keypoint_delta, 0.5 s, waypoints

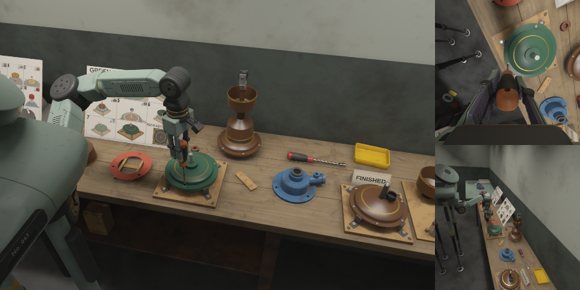R -109 710 799, 0 100 0, 58 0 81, 30. Base. Camera 934, 0 65 76, 100 -1 0

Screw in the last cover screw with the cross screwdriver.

R503501501489500551511500451 B500500500
